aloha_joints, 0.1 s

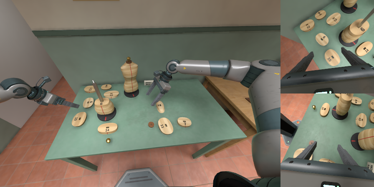R joints 90 43 -99 105 -74 61 -45, 572 -118 168, -8 44 -89, 98 18 0, 91. L joints 104 77 -116 114 -96 51 9, 583 427 167, 39 -23 -89, -49 -87 1, 122. Torso joints 701. Base. Camera 135 -6 669, 70 -7 -71, -9 -100 0
[1.818, 1.346, -2.026, 1.982, -1.673, 0.883, 0.148, 0.95, 1.577, 0.757, -1.733, 1.831, -1.284, 1.065, -0.780, 0.71, 0.701, 0.000, 0.000, 0.000]

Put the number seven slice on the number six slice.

[1.819, 1.346, -2.026, 1.985, -1.675, 0.885, 0.152, 0.95, 1.576, 0.758, -1.732, 1.832, -1.284, 1.065, -0.781, 0.71, 0.701, 0.016, 0.034, -0.117]
